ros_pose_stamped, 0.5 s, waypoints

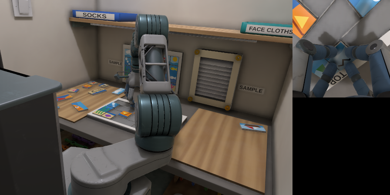R 563 192 41, 0 0 -100, 100 -1 0, 28, tips 0 -23 155, 22 0 155, 0 23 155, -25 0 155. Base. Camera -268 -282 455, 83 42 -37, 47 -88 6
pose: {position: {x: 0.5627, y: 0.1924, z: 0.0409}, orientation: {x: 0.709, y: 0.705, z: 0.001, w: 0.001}}
gripper: {position: 0.0276}
thumb: {thumb_x: 0.0000, thumb_y: -0.0233, thumb_z: 0.1553}
index: {index_x: 0.0221, index_y: 0.0000, index_z: 0.1550}
middle: {middle_x: 0.0000, middle_y: 0.0233, middle_z: 0.1553}
ring: {ring_x: -0.0246, ring_y: 0.0000, ring_z: 0.1550}
base: {forward: 0.0000, left: 0.0000, turn_left: 0.000}

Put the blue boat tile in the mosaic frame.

pose: {position: {x: 0.5627, y: 0.1926, z: 0.0421}, orientation: {x: 0.709, y: 0.705, z: 0.001, w: 0.001}}
gripper: {position: 0.0562}
thumb: {thumb_x: 0.0000, thumb_y: -0.0374, thumb_z: 0.1579}
index: {index_x: 0.0383, index_y: 0.0000, index_z: 0.1578}
middle: {middle_x: 0.0000, middle_y: 0.0373, middle_z: 0.1576}
ring: {ring_x: -0.0377, ring_y: 0.0000, ring_z: 0.1578}
